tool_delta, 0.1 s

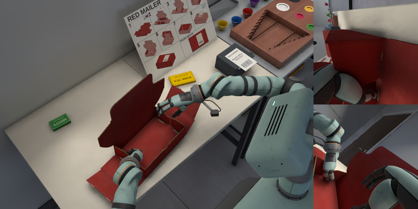R 24 971 681, -50 86 -6, -85 -50 -18, 45, tips 12 10 104, 18 68 105, 4 69 105. L -122 1100 581, -54 72 44, -68 -7 -73, 0, tips 16 -29 105, 17 -39 104, 3 -38 103. Base. Camera 1116, -1 80 60, 100 1 0

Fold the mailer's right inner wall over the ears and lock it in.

R489491498500503496501i500500500m500500500 L506501510500495500500t500474489i499514492m501504498 B500500500
